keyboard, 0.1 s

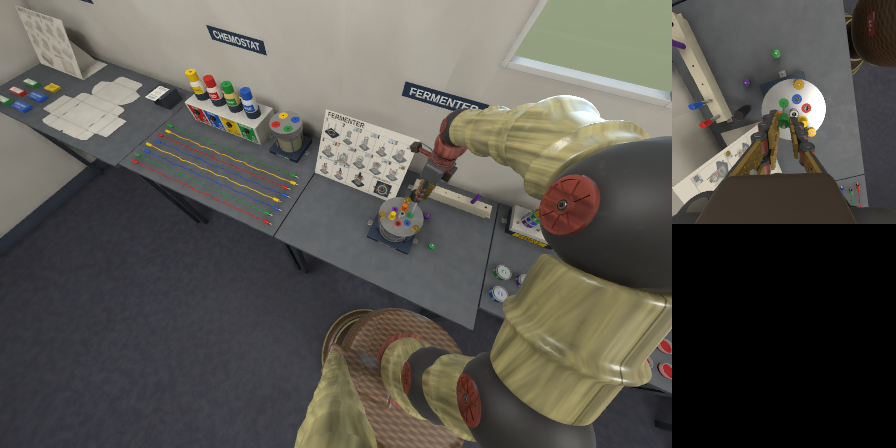R 285 652 424, 0 100 0, -65 0 -76, 16. Base. Camera 1722, 0 90 44, 100 0 0

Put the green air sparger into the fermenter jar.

> f10 s1 x6
